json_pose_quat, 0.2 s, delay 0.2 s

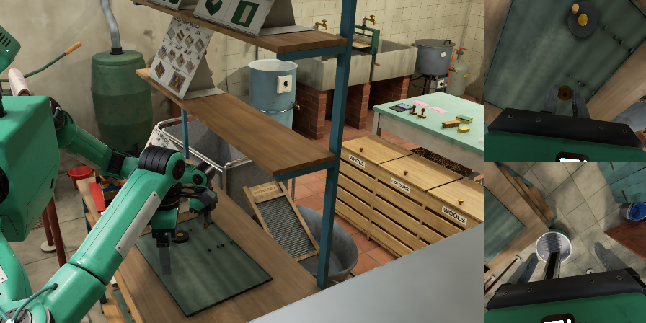R 506 -279 1345, 0 0 -100, 0 -100 0, 110. L 557 343 997, -1 -1 -100, 60 80 -1, 26. Base. Camera 621 -1097 1957, 5 90 -44, 100 -5 0
{"right": {"position": [0.506, -0.279, 1.345], "rotation": [0.000, -1.000, 0.000, 0.001], "gripper": 0.110}, "left": {"position": [0.557, 0.343, 0.997], "rotation": [0.001, -0.316, -0.949, 0.004], "gripper": 0.026}, "base": [0.000, 0.000, 0.000]}

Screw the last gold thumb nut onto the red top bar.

{"right": {"position": [0.505, -0.278, 1.346], "rotation": [0.000, -1.000, 0.000, 0.000]}, "left": {"position": [0.485, 0.419, 1.012], "rotation": [0.000, -0.234, -0.972, 0.003], "gripper": 0.000}}
